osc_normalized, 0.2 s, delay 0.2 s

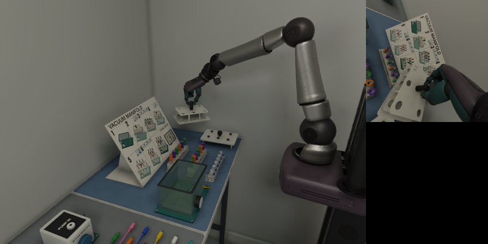R 616 -96 271, 20 -25 -95, 78 62 0, 5, tips 15 32 124, 16 60 125, 6 45 63, -10 43 56, -22 42 51. Base. Camera 112 912 643, 44 -81 -39, -88 -48 -1

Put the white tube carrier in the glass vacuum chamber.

[-0.134, 0.266, -0.029, -0.002, 0.003, 0.219, 1.00, 0.000, 0.000, 0.000, 0.000, 0.000, 0.000, 0.000, 0.000, 0.000, 0.000, 0.000, 0.000, 0.000, 0.000, 0.000, 0.000, 0.000, 0.000]
